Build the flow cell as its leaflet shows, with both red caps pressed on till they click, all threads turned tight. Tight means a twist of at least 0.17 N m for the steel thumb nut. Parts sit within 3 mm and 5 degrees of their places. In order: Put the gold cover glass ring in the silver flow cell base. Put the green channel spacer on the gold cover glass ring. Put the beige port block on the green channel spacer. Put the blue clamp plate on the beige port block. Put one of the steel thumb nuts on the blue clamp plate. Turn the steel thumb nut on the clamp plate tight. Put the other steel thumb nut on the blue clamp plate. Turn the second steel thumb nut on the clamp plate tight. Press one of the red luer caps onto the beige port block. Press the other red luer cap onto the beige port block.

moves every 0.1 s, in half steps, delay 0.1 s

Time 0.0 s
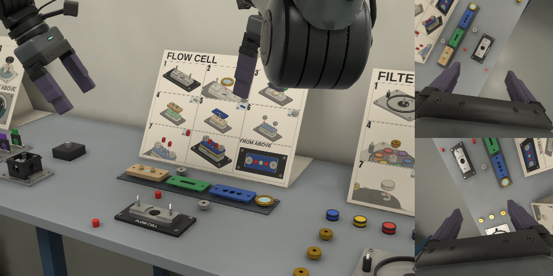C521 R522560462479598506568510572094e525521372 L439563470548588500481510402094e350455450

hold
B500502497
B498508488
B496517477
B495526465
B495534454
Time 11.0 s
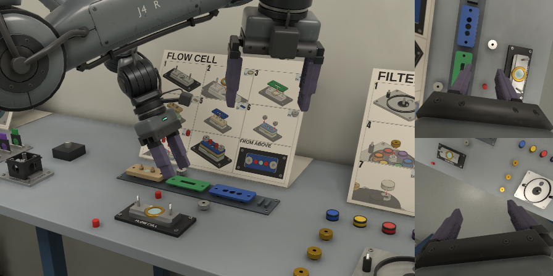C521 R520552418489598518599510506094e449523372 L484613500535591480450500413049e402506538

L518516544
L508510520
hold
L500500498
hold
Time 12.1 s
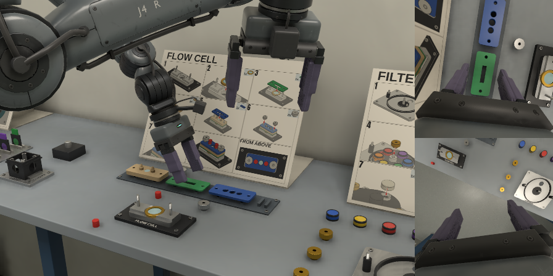C521 R520552417489598518599510506094e449523372 L488623506534592480450500413061e409509534

L500518502
hold
hold
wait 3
L498466496
L494434488
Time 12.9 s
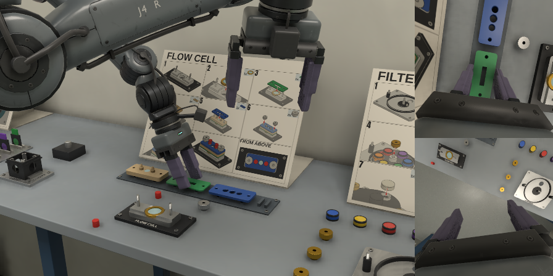C521 R520552418489598518599510506094e449523372 L488625506534592480450500413043e409509534

L482434466
L468452432e458496504
L460476406
L458494402
L458502402
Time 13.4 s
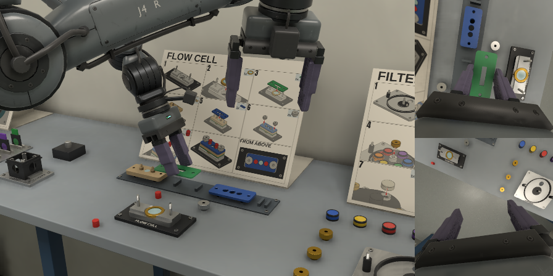C521 R520552418489598518599510506094e449523372 L481612490534592480450500413043e399508535

L456504406
L466512426
L480518454
L490512480
L496504494
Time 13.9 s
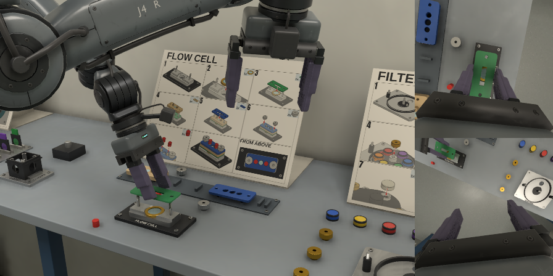C521 R520552418489598518599510506094e449523372 L472615471534592480450500413043e396512528

L500500500
hold
hold
L500504500
L500510500
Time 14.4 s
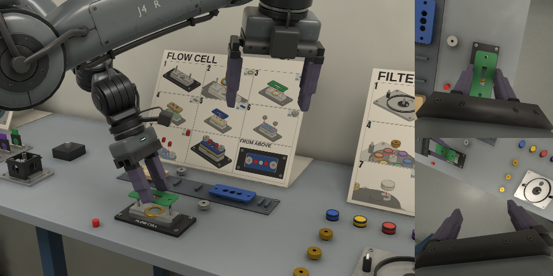C521 R520552418489598518599510506094e449523372 L472615471534592480450500413043e396512528

L500512500
L500510500
L500510500
L500510500
L500510500
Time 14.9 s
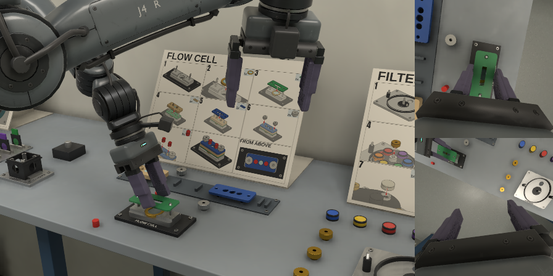C521 R520552418489598518599510506094e449523372 L472618471534592480450500413043e397513527

L500510500
L500510500
L500510500
L500510500
L500510500
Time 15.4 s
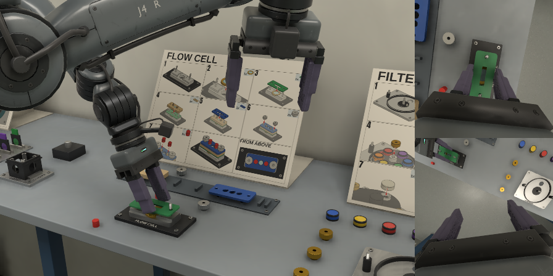C521 R520552418489598518599510506094e449523372 L472621471534592480450500413043e398514525

L500510500
L500510500
hold
L500500500
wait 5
L500500500500500500510
hold
hold
hold
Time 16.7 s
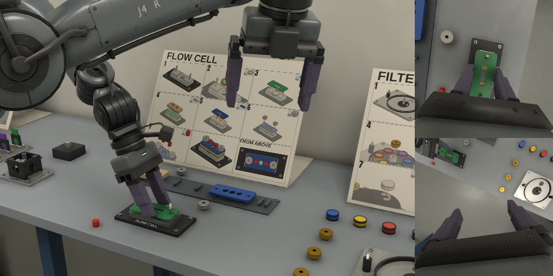C521 R520552418489598518599510506094e449523372 L472623471534592480450500413043e399514524

hold
hold
hold
L500478504
L500446508
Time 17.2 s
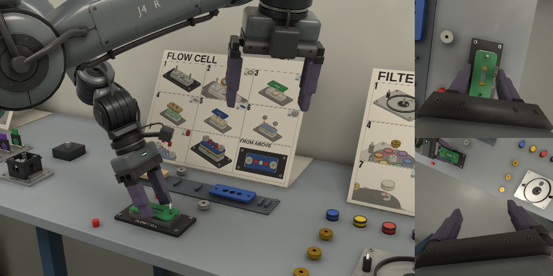C521 R520552418489598518599510506094e449523372 L472621471534592480450500413053e398514526

L494442534
L486460568500500502508
L480482594
L480496604
L478506604500500500500
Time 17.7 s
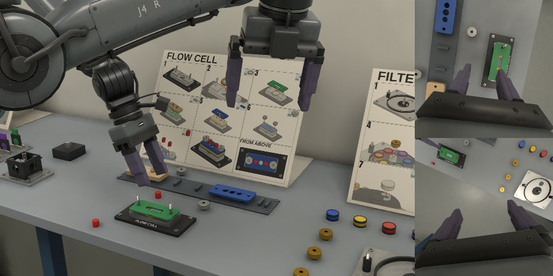C521 R520552418489598518599510506094e449523372 L468612490534592480450500413061e393503540

L480506604e484464536
L480506604
L478506604
L482510590
L488516566
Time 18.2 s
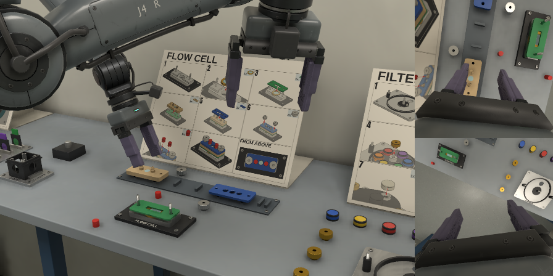C521 R520552418489598518599510506094e449523372 L463614518534592481450500413061e390494549

L494514536
L496506514502500502500
hold
hold
L504522494
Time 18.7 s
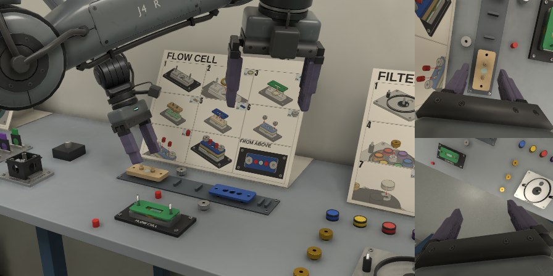C521 R520552418489598518599510506094e449523372 L462616522533593481450500413061e391494549

L508542490500500500477
L508542488
L504530496
L500516502
hold
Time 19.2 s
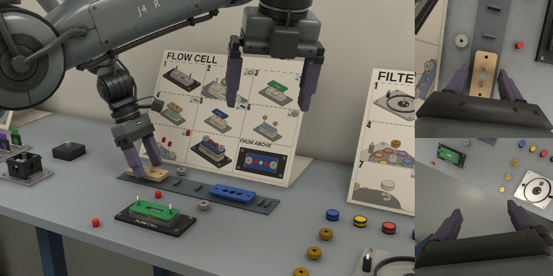C521 R520552418489598518599510506094e449523372 L463624521533592481450500413045e395500544

hold
hold
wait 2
L500466498
L502436488
L508434462
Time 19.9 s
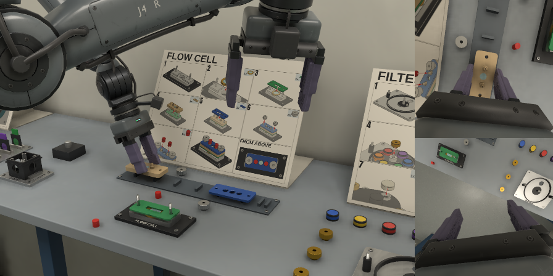C521 R520552418489598518599510506094e449523372 L463617520533593481450500413043e392496548

L514452424
L518476400e494522478
L520492396
L520500394
L520502396
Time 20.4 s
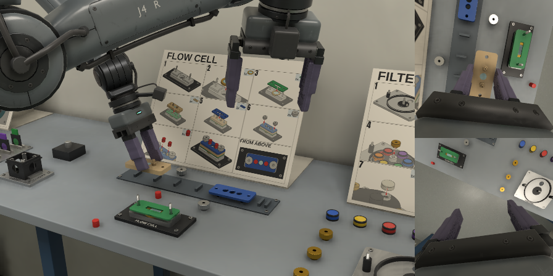C521 R520552418489598518599510506094e449523372 L468611495533593481450500413043e392501542

L518502394
L518502400
L514510422
L508516450
L504512478
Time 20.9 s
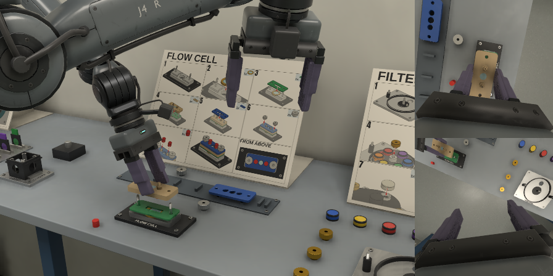C521 R520552418489598518599510506094e449523372 L472613472533593481450500413043e397511530

L502504494
hold
hold
hold
hold
L500502500e494502494
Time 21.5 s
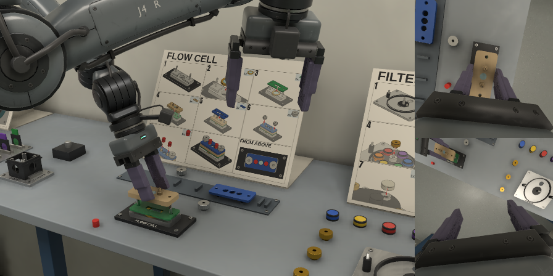C521 R520552418489598518599510506094e449523372 L472614471533593481450500413043e397511529

L500506500
L500510498
L500512498
L500512500
L500510500
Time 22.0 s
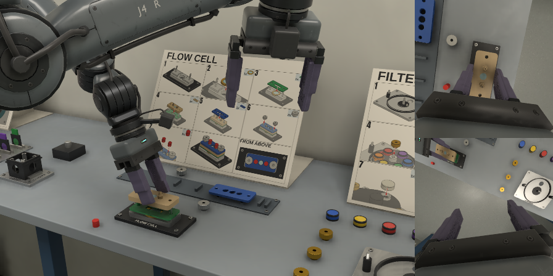C521 R520552418489598518599510506094e449523372 L472617471533593481450500413043e397512528

L502510500
L500510500
L500510502
L500510502
L500510500
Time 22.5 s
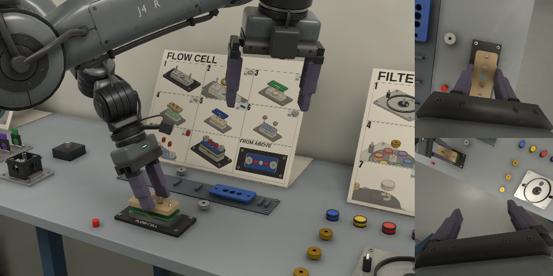C521 R520552418489598518599510506094e449523372 L472620471533593481450500413043e398513526

L500510500
L500508500
hold
L500502500
hold
hold
L500502500500500500510
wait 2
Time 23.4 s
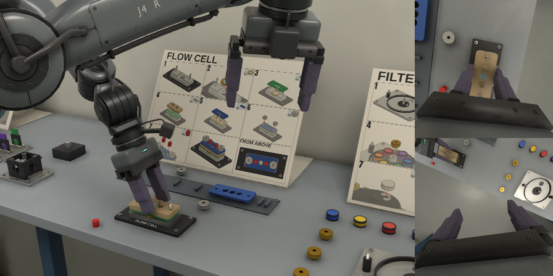C521 R520552418489598518599510506094e449523372 L472621471533592481450500413043e399514526

hold
hold
hold
L502486502
L506458504
L524450514500500498500
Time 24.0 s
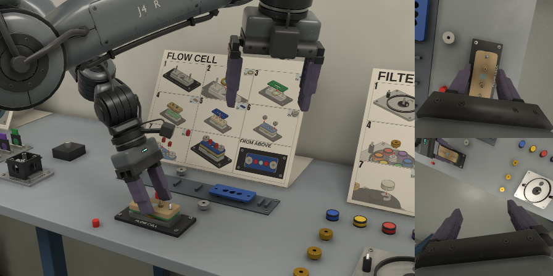C521 R520552418489598518599510506094e449523372 L472619471533593481450500413053e398512528

L554464528498500498500
L576482538498500498508
L584496544498500498500e544504496
L582504544498500498500
L582506544498500498500
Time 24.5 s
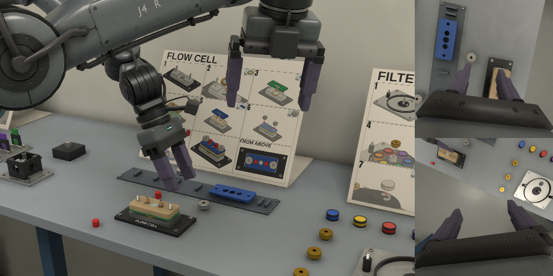C521 R520552418489598518599510506094e449523372 L489612480535592480450500413061e408512529

L582506546
L580506544500500498500
L570508536
L550512528500500498500
L528512516
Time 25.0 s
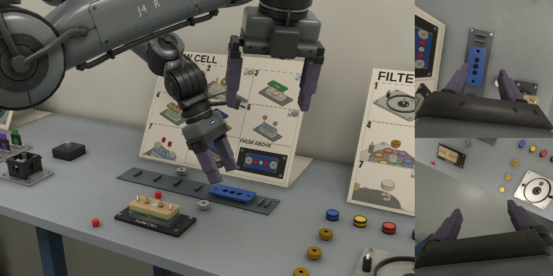C521 R520552418489598518599510506094e449523372 L510614491537591479450500413061e424511526

L510508506
L502502502500500500500
hold
hold
hold
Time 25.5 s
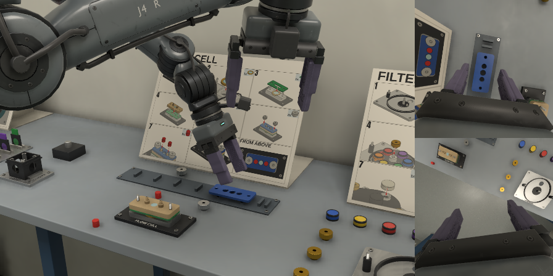C521 R520552418489598518599510506094e449523372 L512616493537591479450500413061e425511526

L504522496
L506544494500500500477
L506542492
L502530496
L502516502
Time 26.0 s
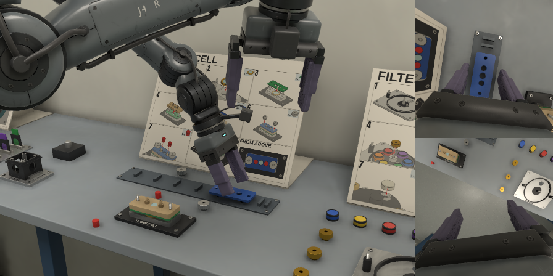C521 R520552418489598518599510506094e449523372 L513623492537591479450500413054e431513520

L500506500
hold
hold
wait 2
L496470500
L490440496
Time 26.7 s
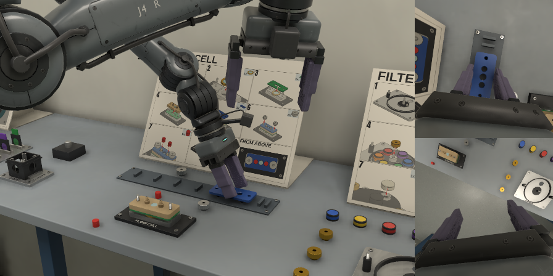C521 R520552417489598518599510506094e449523372 L513622492537591479450500413043e429513521

L468436486
L442448470
L420472456
L412492454
L410502452e432502506
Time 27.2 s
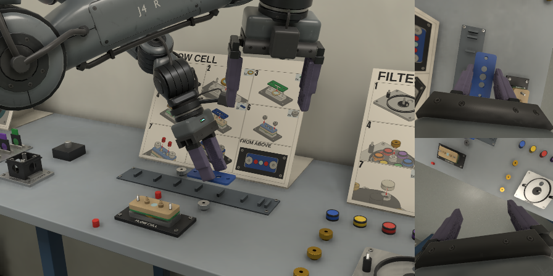C521 R520552418489598518599510506094e449523372 L497611484537591479450500413043e412511531

L410504452e434502500
L410504454
L416504458
L436510468
L460516478
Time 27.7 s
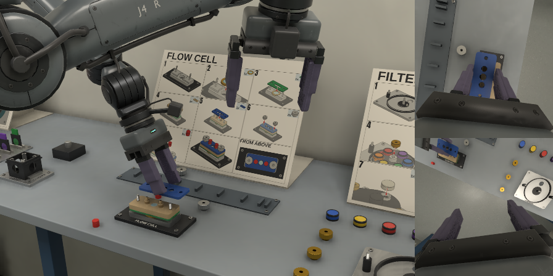C521 R519552418489598518599511506094e449523372 L475613472537591479450500413043e398510531

L484512488
L494504496
hold
hold
L502500500
L502504500
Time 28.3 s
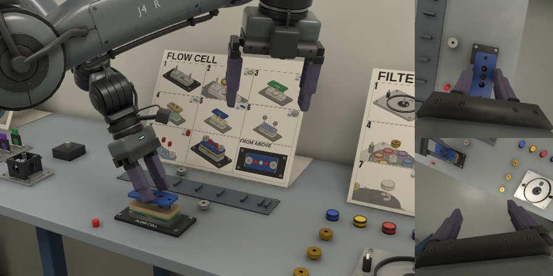C521 R520552418489598518599510506094e449523372 L472614471537591479450500413043e397511530

L502508500
L500512500
L500512500
L500510500
L500510500
